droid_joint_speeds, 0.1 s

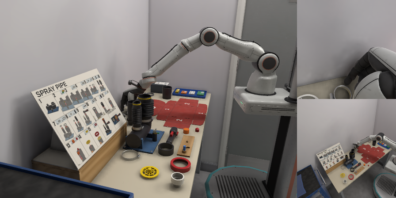R joints -2 62 71 -67 25 104, 882 -18 21, 24 20 -95, 64 -77 0, 29, tips 22 32 176, 22 102 178, 9 62 106, -14 57 94, -30 55 85. Torso joints 568. Base. Camera 563 1388 586, 11 -94 -32, -99 -12 1

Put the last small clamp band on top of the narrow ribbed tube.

[-0.01, 0.01, -0.02, 0.02, 0.01, -0.02, 0.82, -0.004, 0.014, 0.000, -0.005, -0.010, 0.001, 0.000, 0.000, 0.000, 0.000, 0.000, 0.000, 0.000, 0.000, 0.000, 0.001, 0.000, 0.000, 0.00]
